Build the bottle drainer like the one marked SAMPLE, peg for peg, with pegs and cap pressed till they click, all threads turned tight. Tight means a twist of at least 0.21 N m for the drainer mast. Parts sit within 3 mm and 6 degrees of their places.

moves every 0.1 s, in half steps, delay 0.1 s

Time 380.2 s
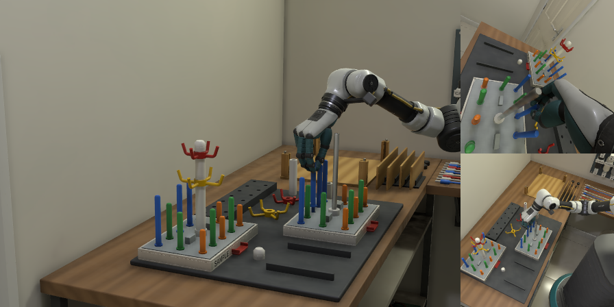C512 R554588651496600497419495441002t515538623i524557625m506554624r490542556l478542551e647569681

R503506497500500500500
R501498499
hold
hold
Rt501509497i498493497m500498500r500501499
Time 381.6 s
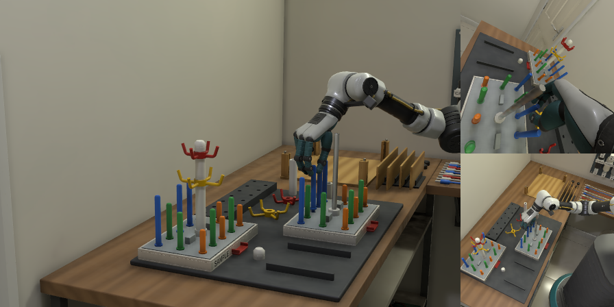C512 R554589651496600497419495441022t515529624i524566625m506565625r490541558l478541553e648570680

R503486497m500499500r500499504l500500503
R503470497m500499500r500500502l500500503
R498458496501502499500r500500502l500500502
R494458495503506494500r500500502
R487470490507510490500r500500502
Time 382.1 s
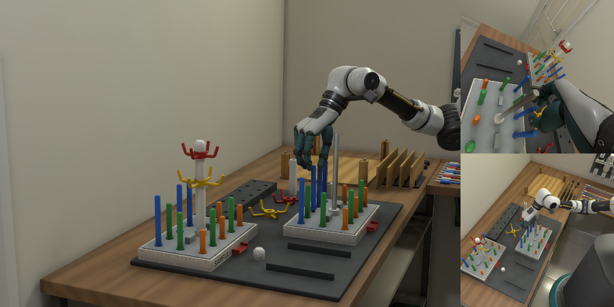C512 R554585651496600497419495442026t515526624i523568625m506567625r490540564l478540558e646568681

R478488488511516483500
R474500484512518478500l501499501
R477502484514518480500
R484500488512514484500
R491498492507508490500
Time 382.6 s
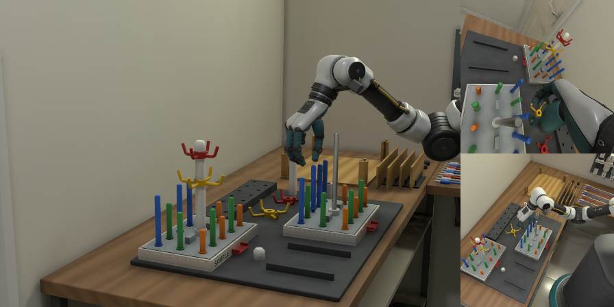C512 R549582649511599505412513454026t515526624i523567625m506567625r490540566l479539560e631572660

R498498496503504494500
hold
hold
R500496497501500501500
hold
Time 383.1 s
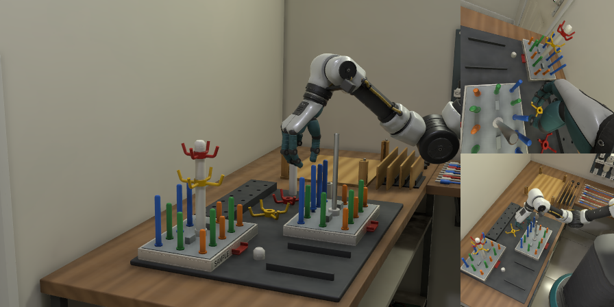C512 R548582648516599507412517457026t515526624i523567625m506567625r490540566l479539560e629572657

R501496496
hold
hold
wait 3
R503496500
hold
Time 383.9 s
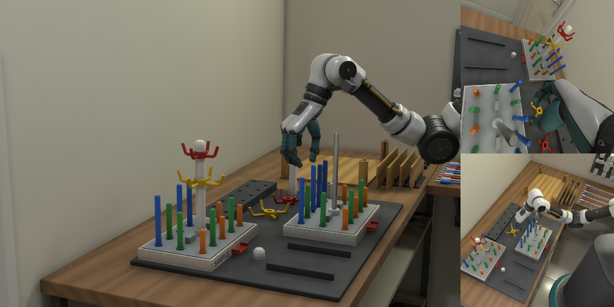C512 R548582648515599507411517457026t515526624i523567625m506567625r490540566l479539560e629572657

hold
hold
R504502498
R506508500
R506512500
R506514500
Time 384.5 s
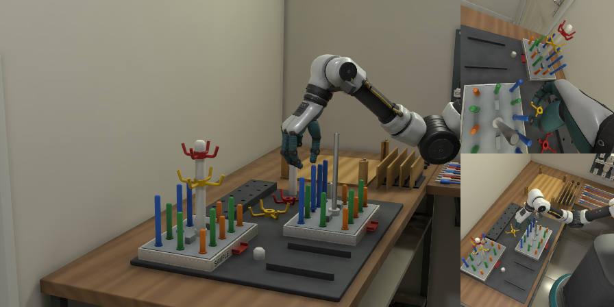C512 R549584648515599507411517457026t515526624i523567625m506567625r490540566l479539560e630572658

R507514498
R507518498m500500501
R506524497t501500501
R503528497
R501534499
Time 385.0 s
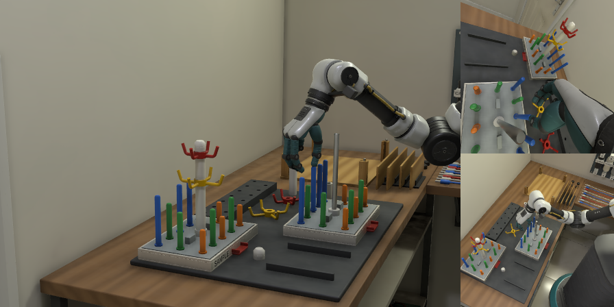C512 R550587648515599508411517457027t514526624i523567625m506567626r490540566l479539560e631573657

R501532499
R503534500t502502500
R503530500t503503501
R501512499
R501494499t503504501
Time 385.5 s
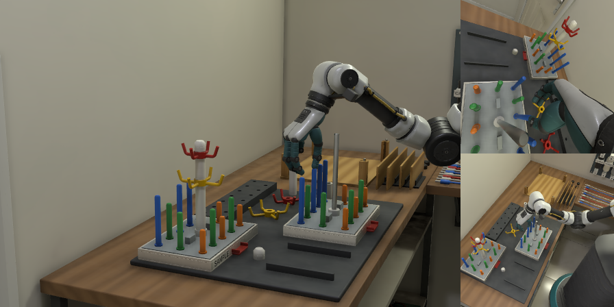C512 R549587648515599509411517457028t514525624i523567625m506567626r490540566l479539560e631573657

R501492499
hold
hold
hold
R501482496t500501499
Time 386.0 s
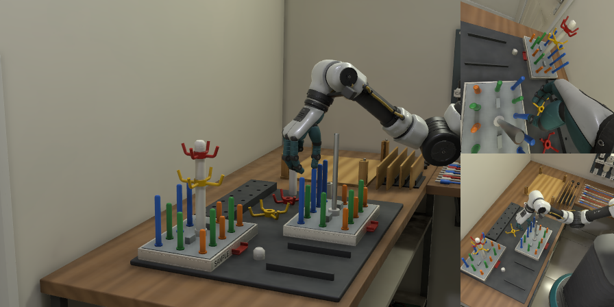C512 R549586649515599508412517457026t516527625i523567625m506567626r490540566l479539560e631573658

R501470499500502500500
R500468508497506500500t499499499
R502478521494508500500
R501486540493508502500
R503492552492506500500t499499500
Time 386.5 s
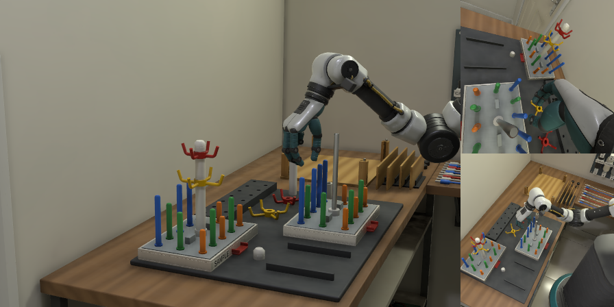C512 R549581651515599505410516460026t516527624i523567625m506567626r490540566l479539560e631570664

R501496554490502502500
R501498542
R501498523496500502500
hold
hold
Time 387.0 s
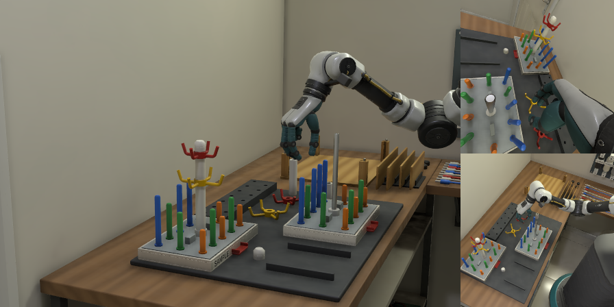C512 R549581661515599499409513460026t515527624i523567625m506567626r490540566l479539560e634565676

hold
hold
Rt500499501i500502501m500499499
Rt500491502i499511503m499492494
Rt500477502i496525502m499481478
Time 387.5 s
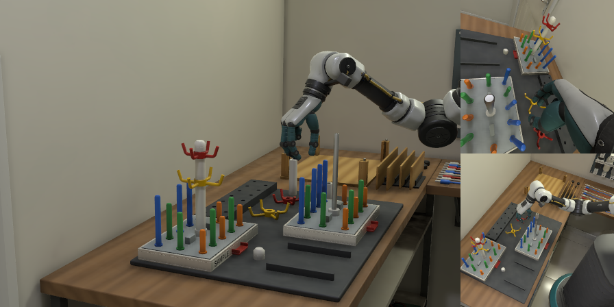C512 R549581661515599499409513460029t515524625i523571627m506565624r490540566l479539560e634565676

R503496497t500468499i496532498m500480463
Rt500471497i494526496m500488461
Ri495514496m500496476
Rt500492498m501497490
Rm501498494
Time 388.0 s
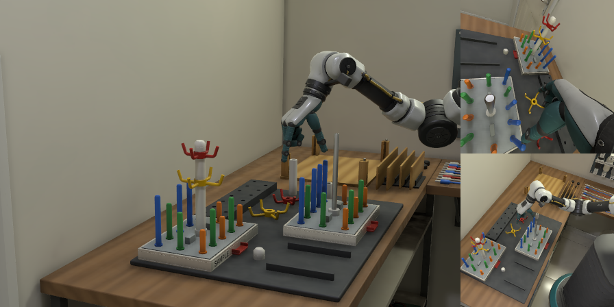C512 R549581661515599499409513460071t515489623i516605624m505544579r490540566l479539560e634565676

hold
hold
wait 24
R501496501t501502501i500498501
R503496520497502500500t500516501i499482502
R504494542493504502500t500511501
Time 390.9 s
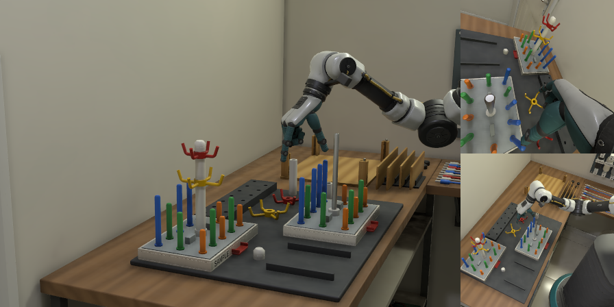C512 R549581661515599499409513460071t515488623i516605624m506543575r490540566l479539560e634565676

R505494571487506502500t500512500i500487500
R504494592484504502500i500491499
R501498606479500502500t500504499i500489500
R497500610475498504500t500511500i500488500
R497510608475502504500t500512500i500494500
